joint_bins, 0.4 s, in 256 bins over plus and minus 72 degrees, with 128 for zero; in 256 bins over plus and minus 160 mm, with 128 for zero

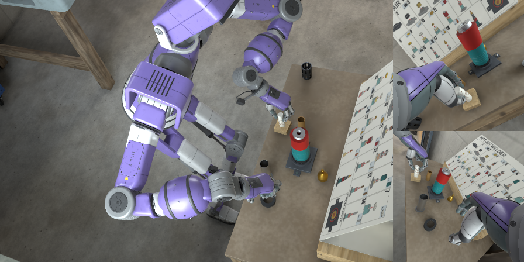R joints 4 69 19 127 83 -62 -19, 382 -293 183, 1 0 -100, 71 71 0, 58, tips 15 10 124, 24 84 126, 6 83 125, -10 40 66. L joints 82 36 -106 138 8 -99 104, 333 56 78, 4 0 -100, -100 0 -4, 18, tips 15 -28 124, 24 -61 126, 6 -60 125, -10 -40 66. Torso joints 431. Base. Camera 709 -817 1527, -38 42 -82, 91 35 -23

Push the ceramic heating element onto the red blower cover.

128 128 128 128 128 128 128 155 128 128 128 128 128 128 128 128 128 128 128 128 128 128 128 128 128 128 128 1 128 118 126 127 134 127 128 129 127 128 128 126 128 128 128 128
